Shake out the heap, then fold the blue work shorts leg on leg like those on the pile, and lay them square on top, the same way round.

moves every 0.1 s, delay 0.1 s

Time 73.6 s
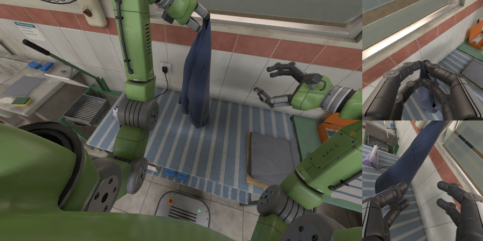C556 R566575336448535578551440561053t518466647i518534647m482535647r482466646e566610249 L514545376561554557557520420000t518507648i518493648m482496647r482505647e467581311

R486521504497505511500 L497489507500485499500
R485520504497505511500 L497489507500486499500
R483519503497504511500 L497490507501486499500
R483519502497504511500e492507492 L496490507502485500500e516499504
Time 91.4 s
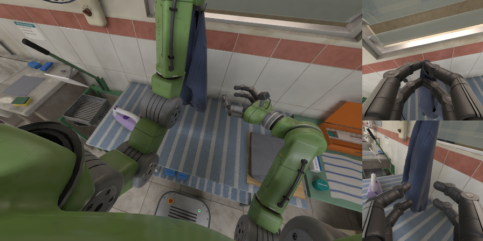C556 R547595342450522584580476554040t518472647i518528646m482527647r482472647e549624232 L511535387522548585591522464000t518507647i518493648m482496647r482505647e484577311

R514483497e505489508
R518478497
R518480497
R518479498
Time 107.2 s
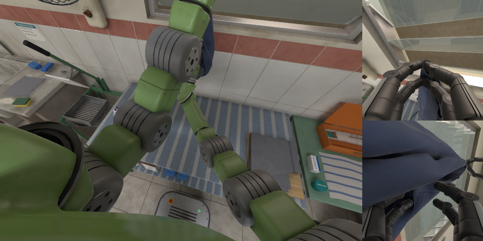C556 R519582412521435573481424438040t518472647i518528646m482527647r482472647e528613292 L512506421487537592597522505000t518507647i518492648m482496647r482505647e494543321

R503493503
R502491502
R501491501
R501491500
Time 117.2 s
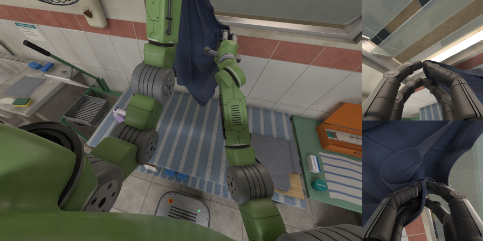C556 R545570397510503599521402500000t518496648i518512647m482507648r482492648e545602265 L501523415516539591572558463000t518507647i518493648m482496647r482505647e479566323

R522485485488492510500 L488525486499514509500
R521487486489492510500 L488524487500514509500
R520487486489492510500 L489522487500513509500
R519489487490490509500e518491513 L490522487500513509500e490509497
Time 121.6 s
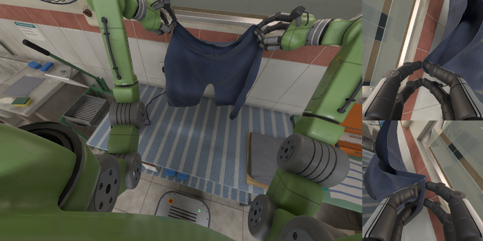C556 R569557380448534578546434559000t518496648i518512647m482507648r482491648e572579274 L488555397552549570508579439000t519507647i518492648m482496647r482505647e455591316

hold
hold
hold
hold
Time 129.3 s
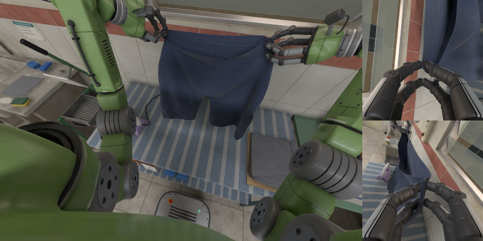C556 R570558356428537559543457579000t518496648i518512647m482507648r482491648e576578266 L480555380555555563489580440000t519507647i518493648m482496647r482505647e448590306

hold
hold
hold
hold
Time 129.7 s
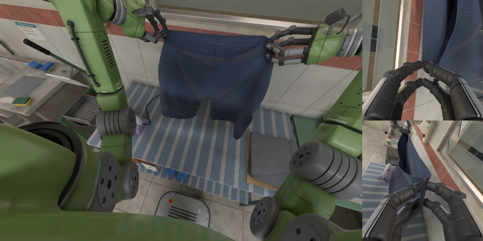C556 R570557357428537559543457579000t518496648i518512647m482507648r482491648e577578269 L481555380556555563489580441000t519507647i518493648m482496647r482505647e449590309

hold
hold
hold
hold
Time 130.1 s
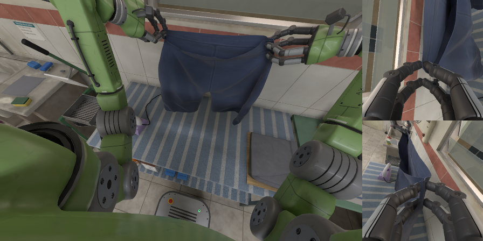C556 R570557357428537559543457580000t518496648i518512647m482507648r482491648e577577268 L480555380555555563488580440000t519507647i518493648m482496647r482505647e448590307

hold
hold
hold
hold
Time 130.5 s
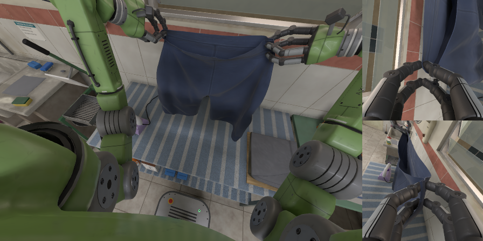C556 R570557357428537559543457580000t518496648i518512647m482507648r482491648e577577269 L480555380555555563488580441000t519507647i518493648m482496647r482505647e449590308

hold
hold
hold
B498500500
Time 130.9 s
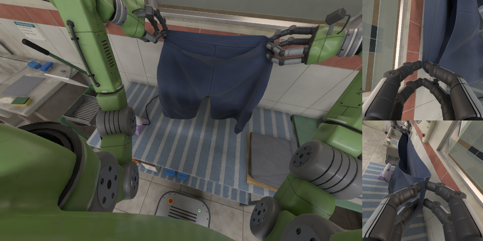C556 R570557357428537559543457579000t518496648i518512647m482507648r482491648e577577268 L480555380555555563488580441000t519507647i518493648m482496647r482505647e448590308

B492500500
B482500500
B470500500
B460500500
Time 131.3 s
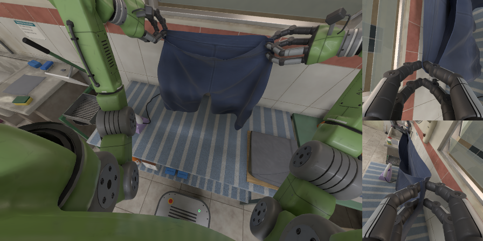C557 R570558356428538558543457580000t518496648i518512647m482507648r482491648e577577267 L480555379555555562488579440000t519507647i518493648m482496647r482505647e448590307

B451500500
B444499500
B437499499
B432500499
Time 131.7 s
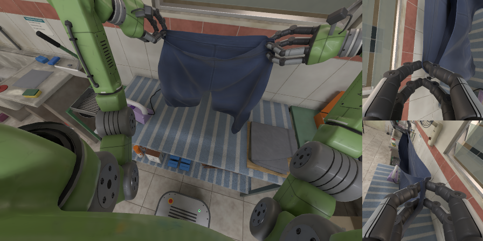C556 R570557356428537559542457579000t518496648i518512647m482507648r482491648e578577271 L480554379556555563489580441000t519507647i518493648m482496647r482505647e449590310

B430500500
B428500500
B428499500
B429500499
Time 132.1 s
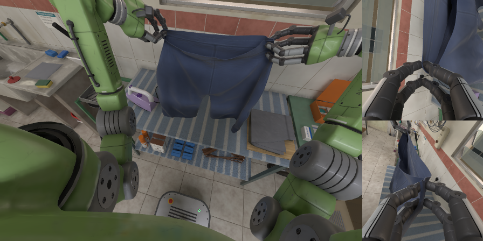C556 R570557357428537559543457580000t518496648i518512647m482507648r482491648e578577272 L480555380555555563488580440000t519507647i518493648m482496647r482505647e449590311

B434500500
B438500500
B445499500
B453500499
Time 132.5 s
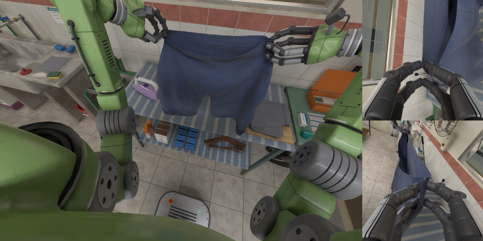C556 R570557357428537559543457579000t518496648i518512647m482507648r482491648e578578273 L481555381556555563488580441000t519507647i518493648m482496647r482505647e450590312

B461500500
B471500500
B482500500
B492500500
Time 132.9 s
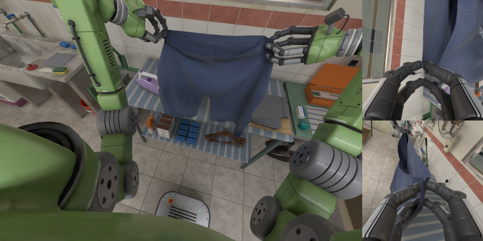C556 R570557358428537559543457579000t518496648i518512647m482507648r482491648e578577271 L481555381556555563488580441000t519507647i518493648m482496647r482505647e449590311

hold
hold
hold
hold
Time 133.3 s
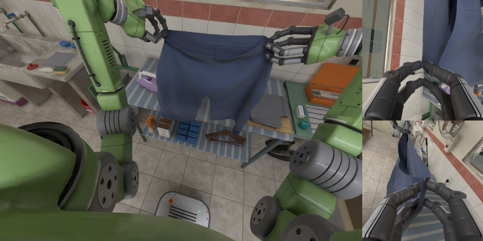C556 R570558357428537559543457580000t518496648i518512647m482507648r482491648e577577268 L481555381555555562488579440000t519507647i518493648m482496647r482505647e449590308

hold
R498498495
hold
R500500500 L500500500
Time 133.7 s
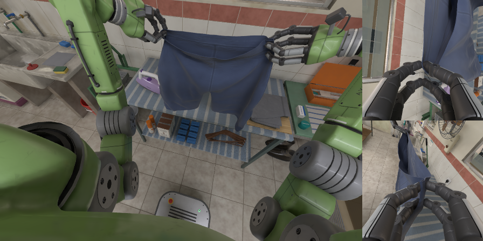C556 R570557357428537559543457579000t518496648i518512647m482507648r482491648e577578269 L480554380555555563489580441000t519507647i518493648m482496647r482505647e449590308

hold
hold
hold
hold
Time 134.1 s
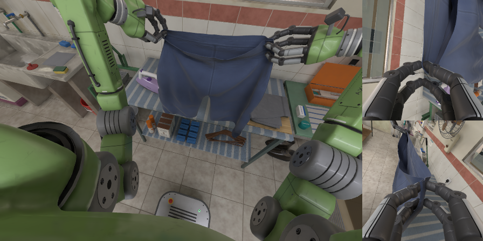C556 R570558357428537559543457580000t518496648i518512647m482507648r482491648e577577268 L481555380555555562488579440000t519507647i518493648m482496647r482505647e449590308

hold
hold
hold
hold
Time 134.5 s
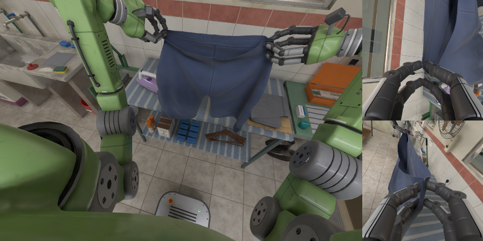C556 R570557357428537559543457579000t518496648i518512647m482507648r482491648e577577269 L481555380555555563488580441000t519507647i518493648m482496647r482505647e449590308

hold
hold
hold
hold
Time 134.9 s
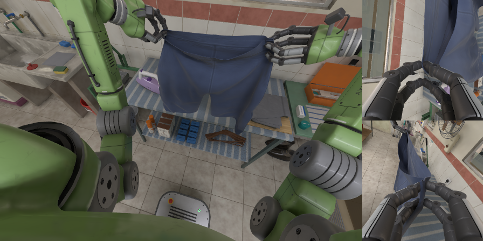C556 R570557357428537559543457580000t518496648i518512647m482507648r482491648e577577268 L481555380555555563488580440000t519507647i518493648m482496647r482505647e449590308

hold
hold
hold
hold
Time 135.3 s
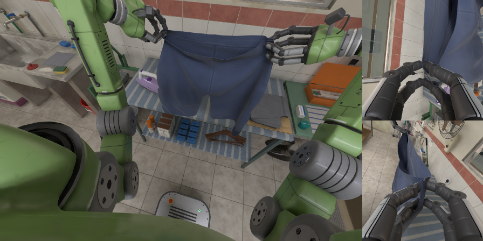C556 R570557357428537559543457579000t518496648i518512647m482507648r482491648e577577268 L481555380555555563488580441000t519507647i518493648m482496647r482505647e449590308

hold
hold
hold
hold
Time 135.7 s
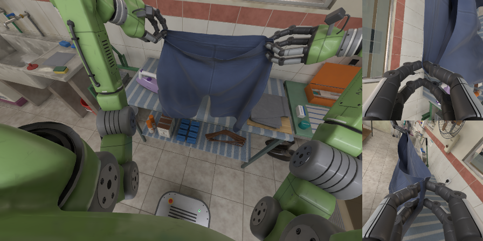C556 R570557357428537559543457580000t518496648i518512647m482507648r482491648e577577268 L481555380555555563488580441000t519507647i518493648m482496647r482505647e449590308

hold
hold
R500500498 L499500499
R500504498e501504501 L499503498e500504501
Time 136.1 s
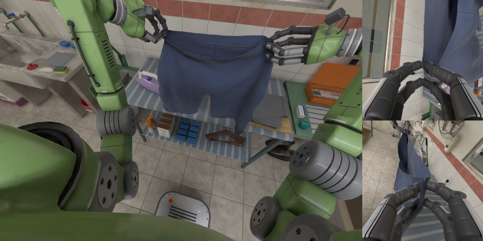C556 R570557357428537559543457580000t518496648i518512647m482507648r482491648e577577268 L481555380555555563488580441000t519507647i518493648m482496647r482505647e449590308

R500509498e501510501 L499509498e500510501
R500516498e501516502 L500515498e500516501
R500521499e500520501 L500521499e500521501
R500526499e500524500 L500526499e500526500
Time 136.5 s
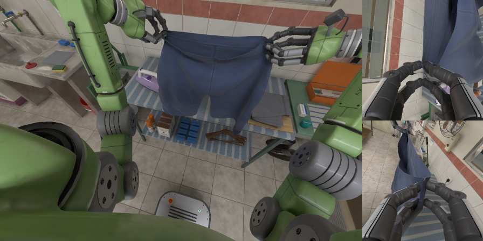C556 R570558357428537559543457579000t518496648i518512647m482507648r482491648e577577268 L481555380555555563488580441000t519507647i518493648m482496647r482505647e449589308

R500527498e500526500 L499527498e500527500
R500524498e501525501 L499523498e500524501
R500520498e501522502 L499520498e500522501
R499520498e501521502 L499520498e500521501
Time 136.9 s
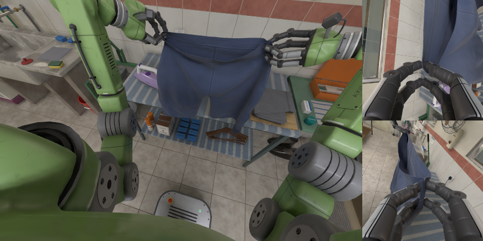C556 R570559357428537559543457579000t518496648i518512647m482507648r482491648e577577268 L481556380555555563488580441000t519507647i518493648m482496647r482505647e449590308

R499521498e500521501 L499522498e500522501
R500521498e500521501 L499522498e500522501
R500520498e501520501 L500520498e500521502
R500520498e501521502 L500519499e500520502
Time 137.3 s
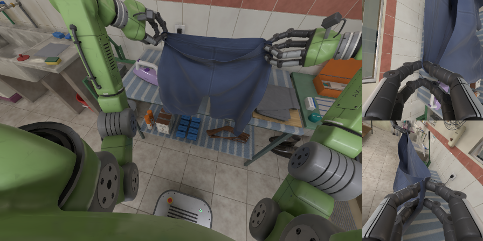C556 R570559357428537559543457579000t518496648i518512647m482507648r482491648e577578268 L480557380555555563488580440000t519507647i518493648m482496647r482505647e449590308

R500520498e501521502 L500520499e500520501
R500520498e501520502 L499520498e500521501
R500520498e501520501 L499520498e500521501
R500520499e501520501 L499520498e500521501
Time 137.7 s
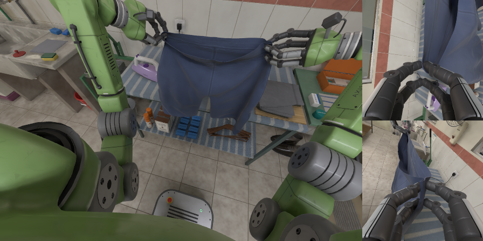C556 R570559357428537559543457580000t518496648i518512647m482507648r482491648e577578268 L481557380555555563488580441000t519507647i518493648m482496647r482505647e449590308

R500519499e501520502 L499519499e500520501
R500518498e501519502 L499518499e500519501
R500517498e501518501 L499517498e500518502
R500514498e501516502 L500514498e500516503
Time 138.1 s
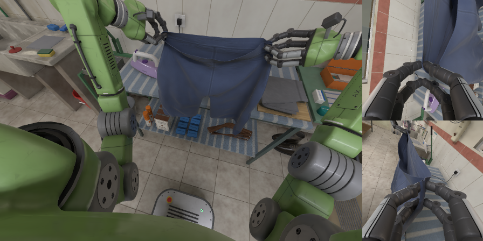C556 R570559357428537559543457580000t518496648i518512647m482507648r482491648e577578268 L480557380555555563488580441000t519507647i518493648m482496647r482505647e449590308

R500507498e502511503 L500507498e500510503
Re501504502
Re501500502 Le500500501
L499499498
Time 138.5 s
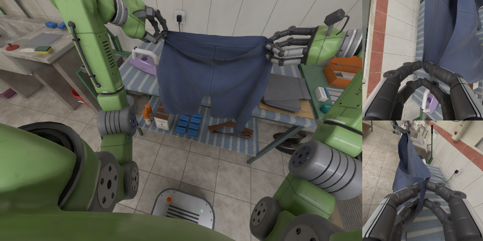C556 R570558357428537559543457579000t518496648i518512647m482507648r482491648e577578269 L481555380556555563488580440000t519507647i518493648m482496647r482505647e449591308

hold
hold
R500500499
R500503499499500500500 L499502499
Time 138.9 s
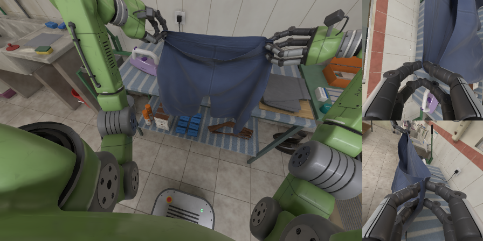C556 R570558357428537559543457579000t518496648i518512647m482507648r482491648e577578269 L481556380555555563488580441000t519507647i518493648m482496647r482505647e449591308

R499510498497501500500e499507500 L499509499499500501500
R499519497495503500500 L499518499498500503500
R500529496493504500500 L500528499497500504500
R500534496491505499500 L500534499497501505500
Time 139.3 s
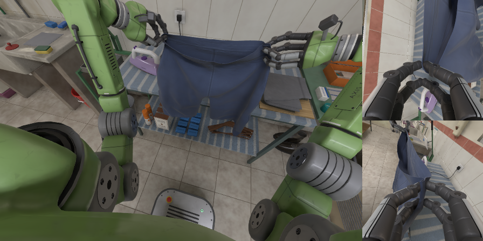C556 R570562357430540559545461580000t517496648i518512647m482507648r482491648e577580268 L481560380554557562486578439000t519507647i518493648m482496647r482505647e449592308

R500538496490505499500 L500538499496501505500
R499539496491505500500 L500538500496500505500
R500539497491504500500 L500538501496500505500
R500539498491504500500 L500538501497501505500
